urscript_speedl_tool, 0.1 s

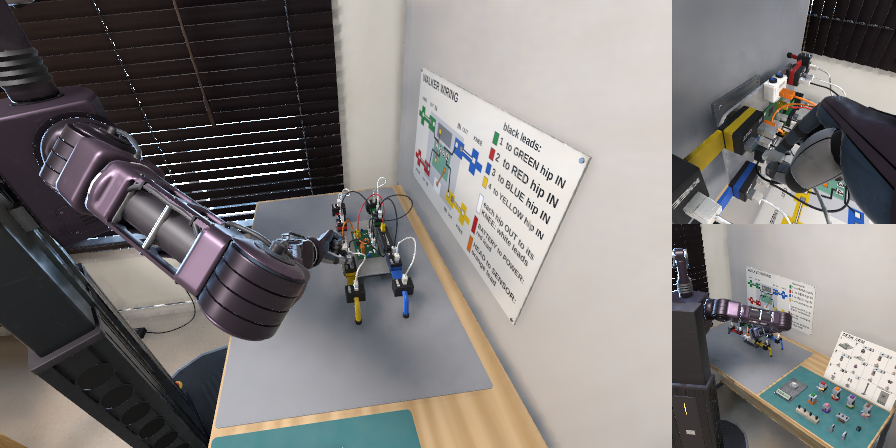R -10 512 548, 81 57 12, -19 7 98, 2, tips 13 28 104, 13 48 106, 6 38 53, -8 35 48, -18 34 43. Base. Camera 646, -5 60 80, 100 8 0

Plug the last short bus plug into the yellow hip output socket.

speedl(in_tool([0.021, 0.033, 0.033, 0.16, 0.00, 0.12]), a=5)
rq_move(255)
set_thumb([0.000, 0.000, 0.000])
set_index([0.000, 0.000, 0.000])
set_middle([0.000, 0.000, 0.000])
set_ring([0.000, 0.000, 0.000])
set_little([0.000, 0.000, 0.000])
set_base([0.000, 0.000, 0.00])
